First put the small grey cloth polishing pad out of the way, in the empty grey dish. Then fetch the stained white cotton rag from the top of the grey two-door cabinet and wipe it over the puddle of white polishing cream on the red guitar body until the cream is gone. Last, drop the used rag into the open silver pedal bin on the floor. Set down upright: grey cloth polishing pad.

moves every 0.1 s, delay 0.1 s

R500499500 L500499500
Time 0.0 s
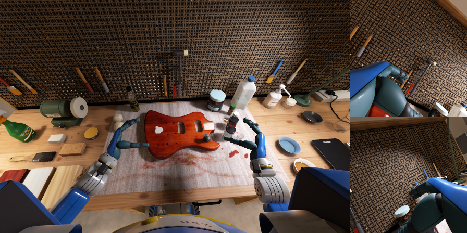C550 R563611325445523580576473559096t515488623i521606624m504606625e570616190 L465611322588515545541522412096t515512623i521394624m504394625e395611206 E497550

B499498501
B496492502
R501499499 L501499499 B493484504
B489476506
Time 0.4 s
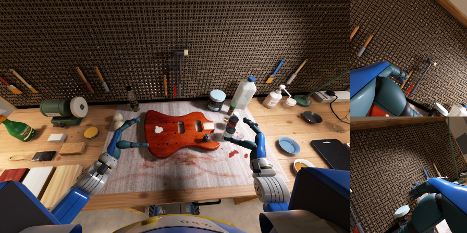C550 R563611325445524580576472559096t515488623i521606624m504606625e571616190 L466611322588514545541521412096t515512623i521394624m504394625e396611206 E497550

B486469509
B482462511
B479454513
B476449514
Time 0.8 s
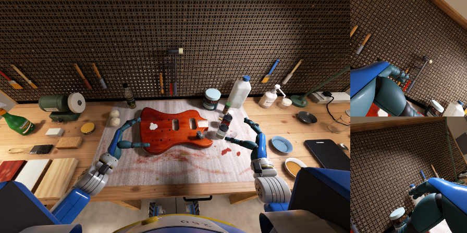C550 R564611325445523580576473559096t515488623i521606624m504606625e570616191 L467611322588515545541522412096t515512623i521394624m504394625e394612208 E497550

B474444516
B472440517
B471436518
B470435518
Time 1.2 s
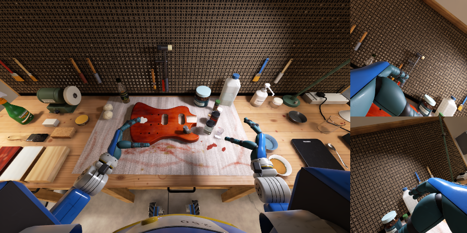C550 R564611325445523580576473559096t515488623i521606624m504606625e569616191 L466611322588515545541522412096t515512623i521394624m504394625e393612209 E497550

B470433519
B469432519
B470433519
B470435518
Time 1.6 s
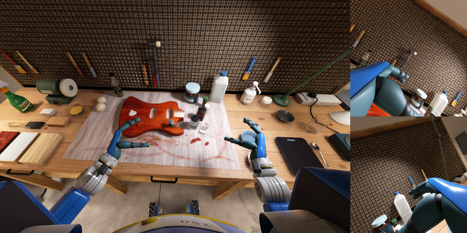C550 R563611325445523580576473559096t515488623i521606624m504606625e567616191 L465611322588515545541522412096t515512623i521394624m504394625e392611209 E497550

B471438517
B473441516
B475446515
B478451514
